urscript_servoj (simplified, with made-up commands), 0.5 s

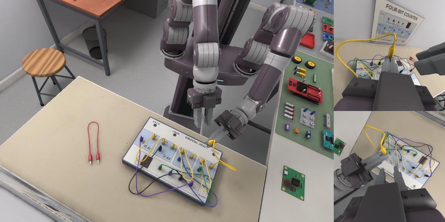R joints -18 24 -14 114 12 32 -17, 495 -18 277, 37 24 -89, 46 -89 -5, 26. L joints -6 3 52 97 138 51 -151, 541 24 228, 75 -60 -29, -58 -80 17, 3. Torso joints 727. Base. Camera 844 -139 806, -56 -1 -83, -20 97 12
right: servoj([-0.3213, 0.4107, -0.2519, 1.9846, 0.2142, 0.5575, -0.3026])
right: rq_move(185)
left: servoj([-0.0988, 0.0559, 0.9098, 1.6985, 2.4068, 0.8958, -2.6366])
left: rq_move(248)
set_torso([0.727])
set_base([0.000, 0.000, 0.0000])

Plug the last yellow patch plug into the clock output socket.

right: servoj([-0.3210, 0.4086, -0.2525, 1.9820, 0.2089, 0.5637, -0.2981])
left: servoj([-0.1167, 0.0520, 0.9538, 1.6518, 2.4004, 0.8870, -2.6648])
left: rq_move(255)
set_torso([0.726])
set_base([0.000, 0.000, -0.0002])
